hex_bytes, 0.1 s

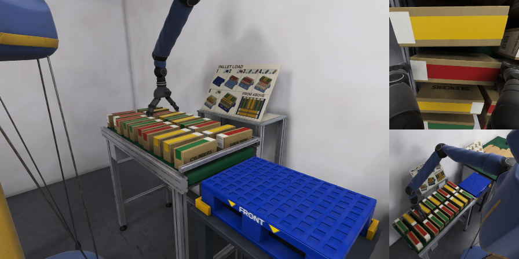R -204 304 1326, 1 100 0, -76 1 -65, 152, tips 0 -107 167, 15 106 168, -15 106 168. Base. Camera 372, -1 30 96, 100 2 0

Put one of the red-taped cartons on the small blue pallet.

80080080080080080000080081F80F8007E68148007E6814800800800
